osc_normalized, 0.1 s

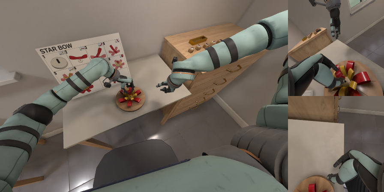R 421 -192 130, 49 56 -67, -24 -65 -72, 14, tips 13 20 105, 13 58 105, 5 36 62. L 467 -24 88, -26 -5 -96, -20 98 0, 11, tips 13 -22 104, 13 -54 105, 5 -38 53. Base. Camera 134 -19 552, 51 -15 -85, -23 -97 3

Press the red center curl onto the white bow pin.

[0.000, 0.000, 0.000, 0.000, 0.000, 0.000, 0.64, 0.000, 0.000, 0.000, 0.000, 0.000, 0.000, 0.000, 0.000, 0.000, -0.002, 0.003, -0.033, 0.004, 0.004, -0.009, 1.00, 0.000, 0.000, 0.000, 0.000, 0.000, 0.000, 0.000, 0.000, 0.000, 0.000, 0.000, 0.000]
